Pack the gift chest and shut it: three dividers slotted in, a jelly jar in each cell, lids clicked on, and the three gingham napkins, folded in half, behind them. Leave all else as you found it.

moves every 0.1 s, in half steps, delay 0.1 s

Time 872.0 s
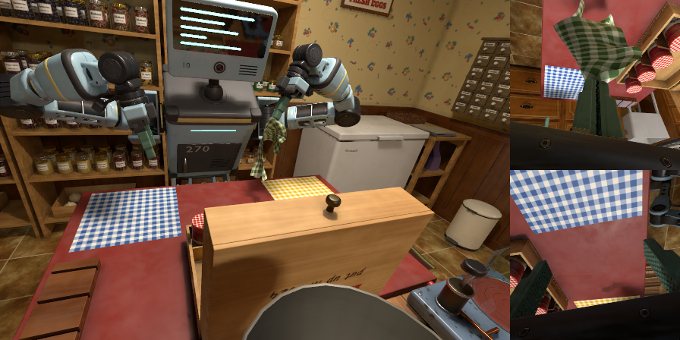C527 R436577409527596501466509594100e349550416 L522553443464586465542481411002e597551493

R501500493 L494502480500516489500
R502500491 L492502473499522483500
R504502493 L490500466498526482500
R502502491 L490500464498530479500
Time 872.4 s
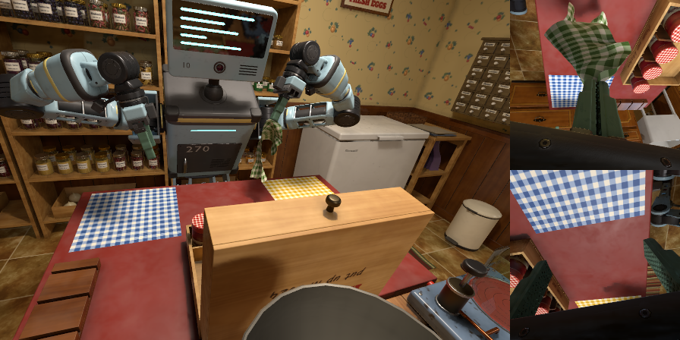C527 R436577408527596501466509594100e350550416 L520554438468590469526477406002e594549486

R504500490503500500500 L490502464496530478500
R504500490 L489502462496530478500
R504500490 L489500462498530479500
R504500490 L489500462498532479500e467482464
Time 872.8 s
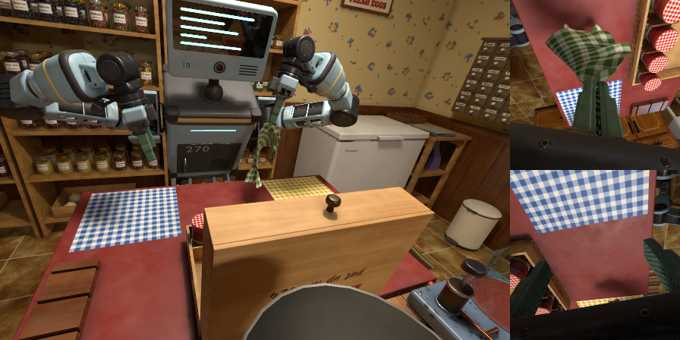C527 R437577405527596502466507594100e351550415 L517554429478594475496473404002e586546473

R504500490 L489500462496532478500e469470477
R504500490 L489500462496530478500e468470479
R504500490501500501500 L489500462496530478500e466478474
R504500487 L490500461496530478500e466486472
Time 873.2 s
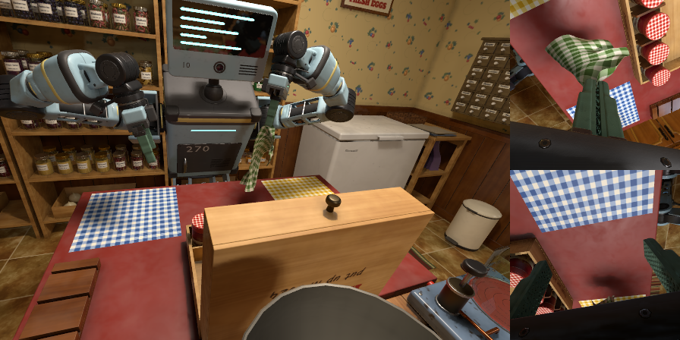C527 R438577404526596502466507594100e352550414 L515554422487596477472474407002e581541469

R505500488 L490500461498530479500e465474482
R504500490 L490502461498530479500e467472486
R502500491 L490498461496530478500e464478480
R502500491501498499500 L489498462496530478500
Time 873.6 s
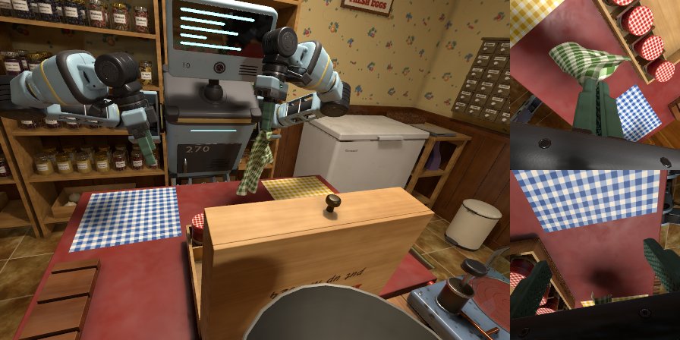C527 R438577401526597503466507594100e353550413 L513554412500597477445481419002e571535463

R504500490 L490500464496528480500
R504500490 L492500468497526483500
R503500494 L495500476498518487500
R501500499 L495500485500512492500
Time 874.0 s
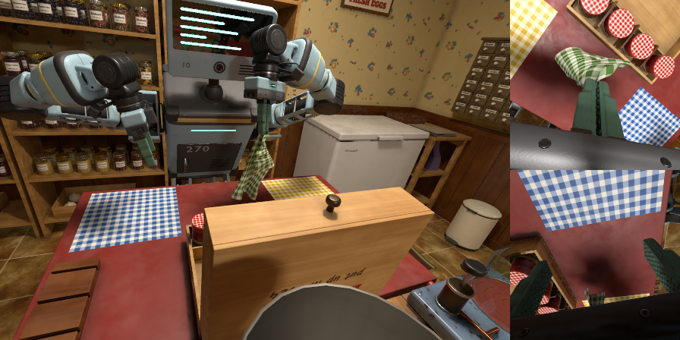C527 R439577399526596504465506594100e354550412 L511554405507597475430487430002e565534459

L497500492498506496500
L500500497499502499500
hold
hold
